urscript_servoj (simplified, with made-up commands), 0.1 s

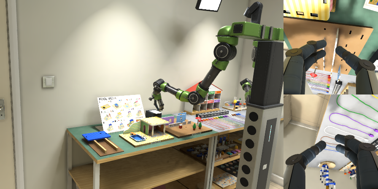R joints 45 -1 115 -45 -105 -80, 307 -572 203, 15 -29 -94, 90 44 1, 18, tips 0 -18 145, 12 17 147, -12 17 147. L joints 16 21 84 21 -77 168, 616 306 179, -13 -23 -96, 99 -4 -12, 18, tips 0 18 146, 12 -17 146, -12 -17 147. Torso joints 744. Base. Camera -921 1575 680, 80 -56 -19, -56 -82 5
right: servoj([0.7835, -0.0204, 2.0125, -0.7886, -1.8401, -1.3973])
right: rq_move(219)
right: set_thumb([0.000, -0.018, 0.145])
right: set_index([0.012, 0.017, 0.147])
right: set_middle([-0.012, 0.017, 0.147])
left: servoj([0.2824, 0.3707, 1.4646, 0.3679, -1.3356, 2.9253])
left: rq_move(219)
left: set_thumb([0.000, 0.018, 0.146])
left: set_index([0.012, -0.017, 0.146])
left: set_middle([-0.012, -0.017, 0.147])
set_torso([0.744])
set_base([0.000, 0.000, 0.0000])

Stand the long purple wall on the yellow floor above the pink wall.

right: servoj([0.7812, -0.0220, 2.0151, -0.7903, -1.8414, -1.3962])
right: set_index([0.012, 0.016, 0.146])
right: set_middle([-0.012, 0.017, 0.146])
left: servoj([0.2844, 0.3715, 1.4625, 0.3700, -1.3352, 2.9236])
left: set_index([0.012, -0.017, 0.147])
set_base([0.004, -0.031, 0.0016])
